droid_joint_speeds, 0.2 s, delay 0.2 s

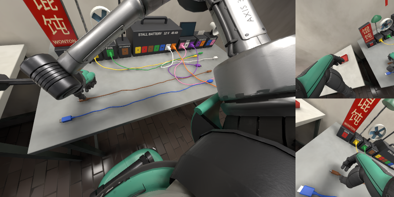R joints 130 18 -118 120 -114 78 -53, 465 1 54, 7 7 -100, 94 -33 5, 19, tips 15 30 124, 23 63 125, 6 64 125, -10 40 66, -22 39 59. L joints 140 59 -66 102 96 -114 43, 411 259 439, 0 0 -100, -100 0 0, 96, tips 15 12 123, 21 -106 124, 4 -106 125, -13 -107 122, -28 -104 102. Torso joints 177. Base. Head -34 46. Camera 155 -45 388, 41 -39 -82, -55 -82 12

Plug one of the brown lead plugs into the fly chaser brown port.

[0.00, 0.00, 0.00, 0.00, 0.00, 0.00, 0.00, 0.80, 0.000, 0.000, 0.000, 0.000, 0.000, 0.000, 0.000, 0.000, 0.000, 0.000, 0.000, 0.000, 0.000, 0.000, 0.000, 0.00, 0.00, 0.00, 0.00, 0.00, 0.00, 0.00, 0.00, 0.000, 0.000, 0.000, 0.000, 0.000, 0.000, 0.000, 0.000, 0.000, 0.000, 0.000, 0.000, 0.000, 0.000, 0.000, 0.000, 0.000, 0.000, 0.00, 0.00, 0.00]
